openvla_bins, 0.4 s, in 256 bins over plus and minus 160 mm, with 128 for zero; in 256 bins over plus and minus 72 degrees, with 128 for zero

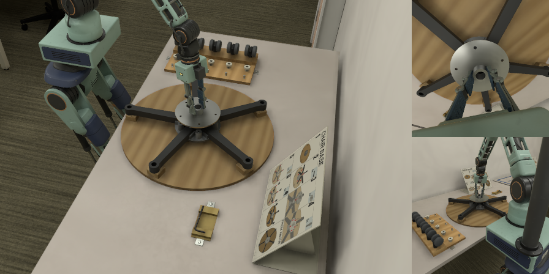R -31 -112 1548, 11 79 61, 70 -49 51, 36. Base. Camera 1116, 1 -71 -70

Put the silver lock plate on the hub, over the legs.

128 138 137 127 129 128 45 128 128 128
